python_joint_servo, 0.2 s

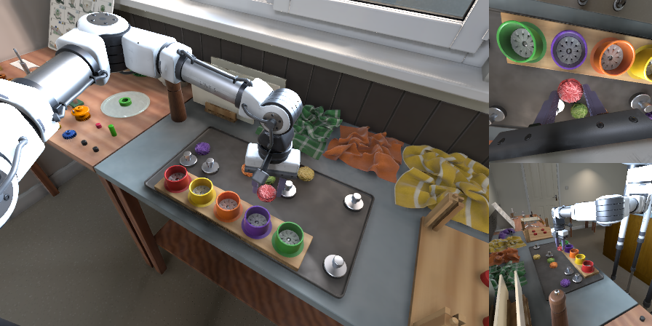R joints -26 93 99 114 -89 -81 -108, 627 -224 76, 0 1 -100, -34 94 0, 47. Torso joints 642. Base. Camera 247 -352 568, 62 32 -72, 49 -87 4
arm.servo_j([-0.460, 1.626, 1.721, 1.997, -1.556, -1.417, -1.883])
arm.gripper.move(0.047)
torso.move(0.642)
base.move(0.000, 0.000, 0.000)

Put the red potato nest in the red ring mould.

arm.servo_j([-0.619, 1.665, 1.692, 2.121, -1.595, -1.422, -1.842])
arm.gripper.move(0.046)
torso.move(0.641)
